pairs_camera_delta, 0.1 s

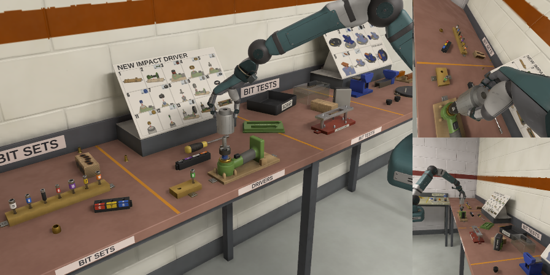R 62 -78 1322, 4 92 40, -96 -8 28, 51, tips 15 14 124, 21 80 125, 4 80 125. Base. Camera 690, -4 -92 -40

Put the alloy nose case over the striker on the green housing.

position x=-2 y=+7 z=+0 rotation rx=+0.0 ry=+0.0 rz=+0.2 grip=-15 thumb thumb_x=+1 thumb_y=+19 thumb_z=-3 index index_x=-1 index_y=-14 index_z=-2 middle middle_x=+0 middle_y=-7 middle_z=-1 | base forward=+0 left=+0 turn_left=+0.0
